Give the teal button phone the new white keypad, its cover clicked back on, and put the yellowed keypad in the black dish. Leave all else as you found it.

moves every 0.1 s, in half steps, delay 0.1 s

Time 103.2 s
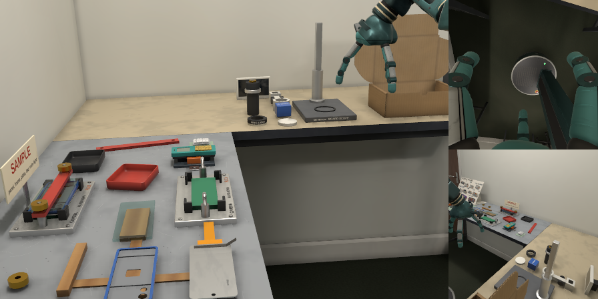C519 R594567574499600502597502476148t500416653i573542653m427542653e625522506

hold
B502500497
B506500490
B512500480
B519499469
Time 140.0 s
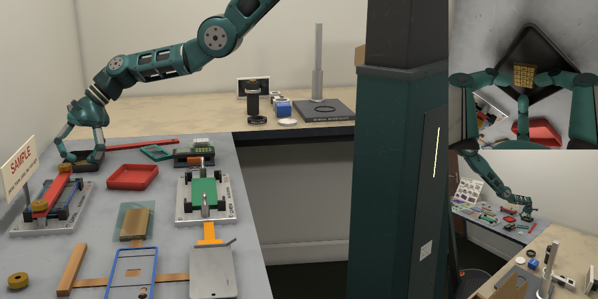C519 R412606544485596479596520521038t500471637i525514637m479512634e498532544

hold
hold
R500496500
R500484500e498482500
R500468500e498462500
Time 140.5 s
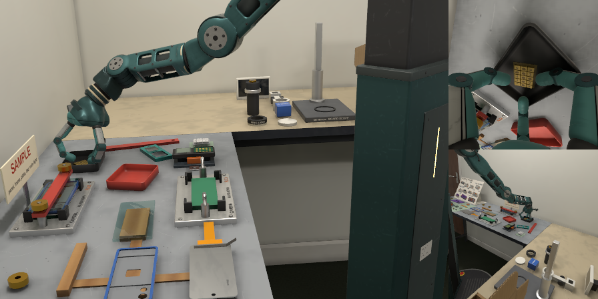C519 R412606544485596479596520521043t500470637i526515637m474515636e498533544

R500454500e500454500
R502450500e502458500
R500450500e502458500
R500460500e498456500
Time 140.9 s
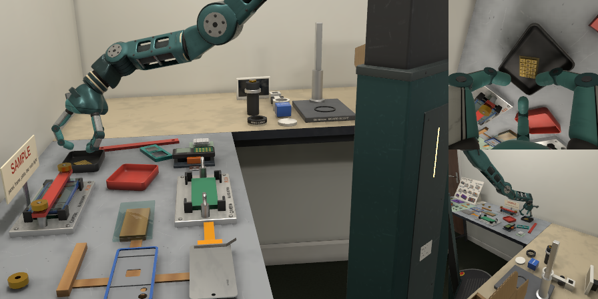C519 R412597544485596479596520521043t500470637i526515637m474515636e498524544

R500476500e496462500
hold
hold
hold
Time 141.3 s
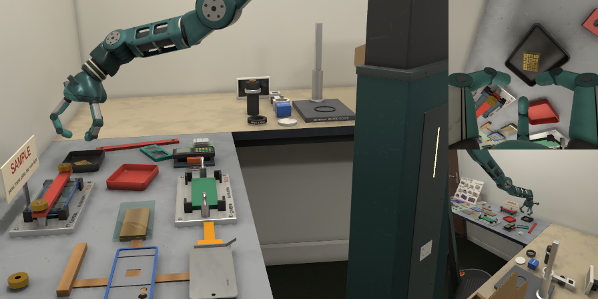C519 R412591544485597479596520521043t500470637i526515637m474515636e498517544

hold
hold
R500484500
R504470502502498502500
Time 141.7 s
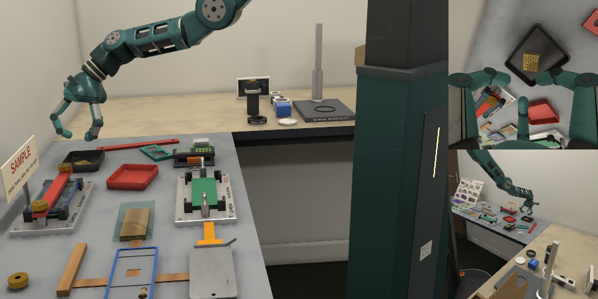C519 R412591544485597479596520521043t500470637i526515637m474515636e498517544

R523462511508492505500
R545462521517486509500
R566472530523482513500
R576484531525480514500
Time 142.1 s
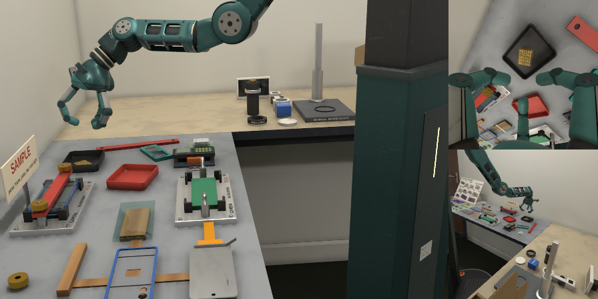C519 R418583547481597486593522530043t500470637i526515637m474515636e506525543

R578494533527478516500
R578498535527476516500
R583502539525476514500
R587502540523476511500
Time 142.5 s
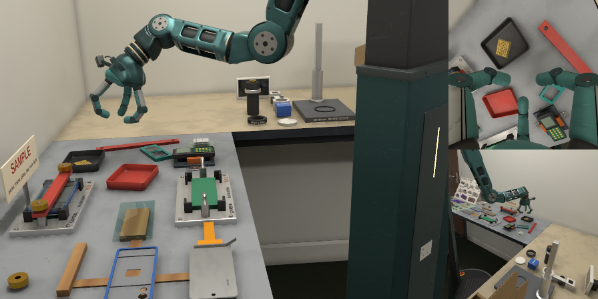C519 R435582555470595501583526549043t500470637i526515637m474515636e526536540

R593504544520474505500
R597504546516472497500
R595506548509472487500
R593510548503472480500
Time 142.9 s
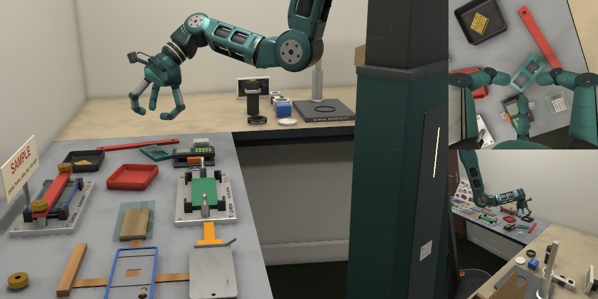C519 R452582563466594508573521566043t500470637i526515637m474515636e541541538

R589516546500474476500
R583524545498474474500
R573540539498474472500
R562552534498474472500
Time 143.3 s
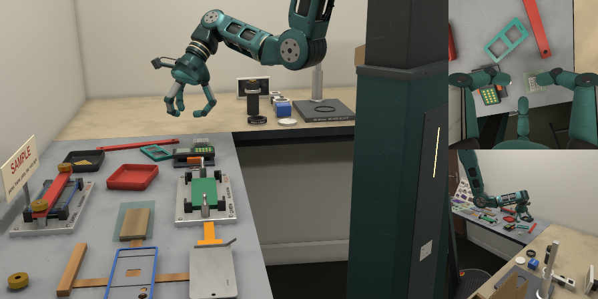C519 R474587574481598503558509581043t500470637i526515637m474515636e543541541

R548558525498478474500
R533554518499482480500
R521542511501486486500
R512526507501492492500
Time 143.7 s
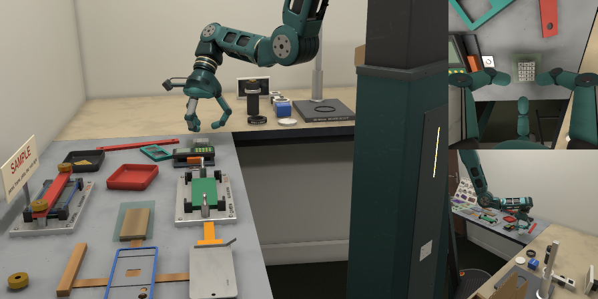C519 R483597578496600500547502588043t500470637i526515637m474515636e540539546

R504512502500496496500
hold
R500498500
hold
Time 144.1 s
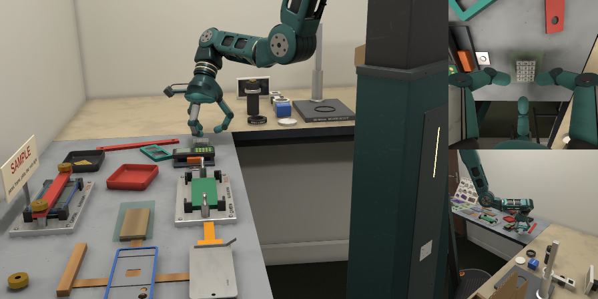C519 R485601579500600500543500590043t500470637i526515637m474515636e538538548

R500502502
R496512504500502500500
R494522506
R494526504
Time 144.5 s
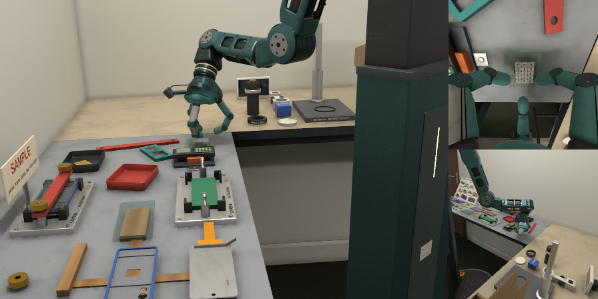C519 R485602580500600500544500590043t500470637i526515637m474515636e538538548

R498522502
R498514500
R500506500
hold
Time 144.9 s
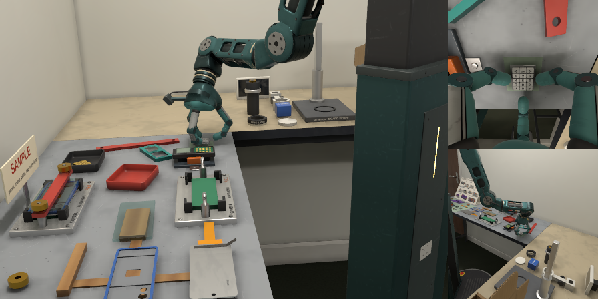C519 R484607580500600500544500590043t500470637i526515637m474515636e537538549

R500500500
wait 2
Rt500506500i495497500m504498500
hold
Rm504498500
Rt500501499i498499499m502499499
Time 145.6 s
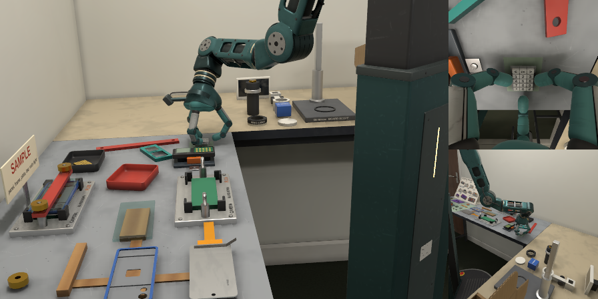C519 R484607580500600500544500590039t500473637i524514637m476514636e537538549

Rt500503498i496497497m503498498
hold
Rt500504498i495497497m503498499
hold
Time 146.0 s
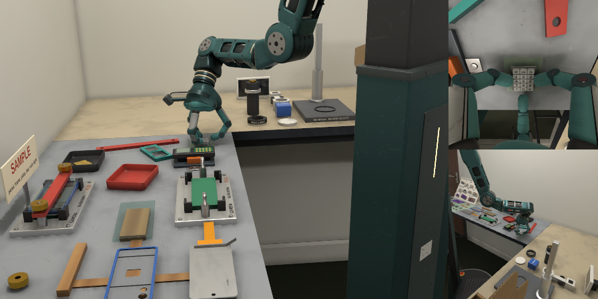C519 R484607580500600500544500590034t500474637i523513637m479512635e537538549

hold
R500490500
R500476498
R501454492
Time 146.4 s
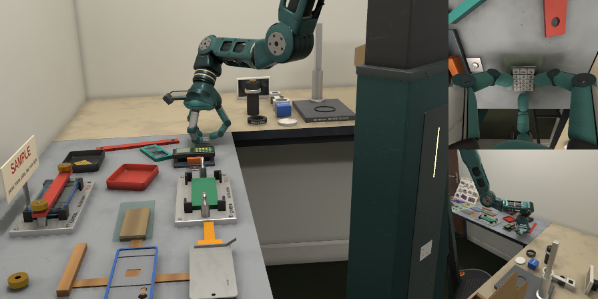C519 R484605580500600500544500590033t500474637i523513637m482511635e537538549

R503440480
R507450447
R509472417
R510490407
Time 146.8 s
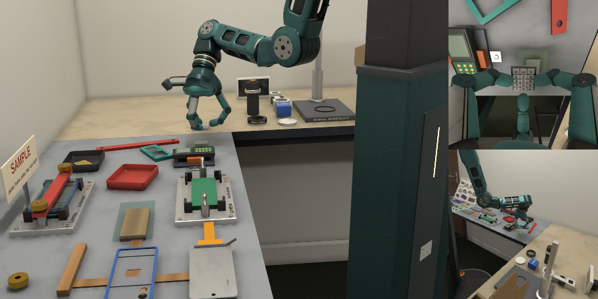C519 R485595572500600500544500590033t500474637i523513637m482511635e540539545

R508498413
R507502425
R506506437
R505514456
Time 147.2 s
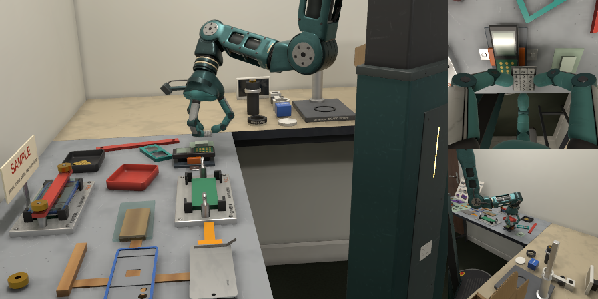C519 R486594555500600500544500590033t500474637i523513637m482511635e548542535

R504520472
R501520486
R500514494
R500508500
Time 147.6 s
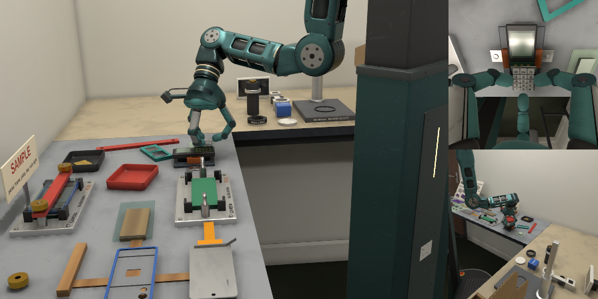C519 R487598549500600500544500590033t500474637i523513637m482511635e552542532

hold
hold
hold
R500504498500500498500
R500508496498498496500
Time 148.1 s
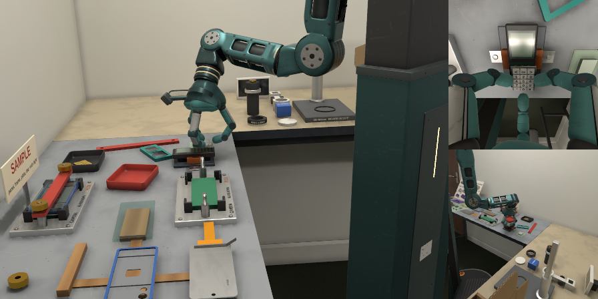C519 R487599549500600500544500590033t500474637i523513637m482511635e552542532

R500510496
R500508498
R500506500
R500504500
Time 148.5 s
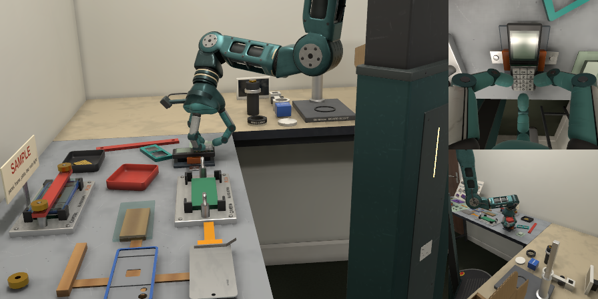C519 R487600549502600499543500590033t500474637i523513637m482511635e551542532

R500504500
R500504500
hold
hold
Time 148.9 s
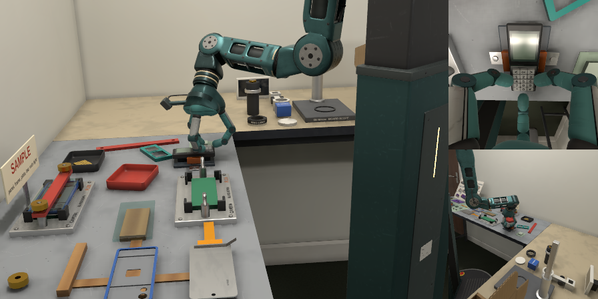C519 R487601549501600499543500590033t500474637i523513637m482511635e551542532

hold
Rt500502499i497499499
Rt500500499i499500500
Rt500499500i501501500m499501500
Rt500498500i502501500m498501500
Rt500497500i503502500m497502500
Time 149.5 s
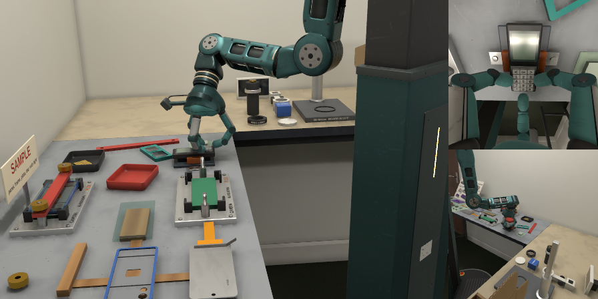C519 R487601549501600499543500590033t500474637i523513637m482511635e551542532

Rt500496500m494503501
hold
Rt500499500m496503502
hold
